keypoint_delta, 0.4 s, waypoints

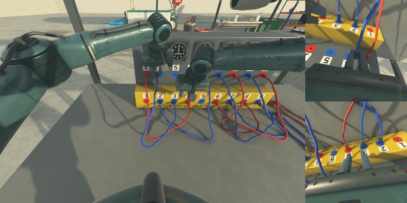R 148 311 425, 1 90 43, -100 0 1, 28. L 20 238 486, 1 90 43, -100 0 1, 14. Base. Head 0 40. Camera 449, 0 64 77, 100 0 0

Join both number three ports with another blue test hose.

R559433474499501499499501499 L522530501514500500487500500 B500500500 E499500
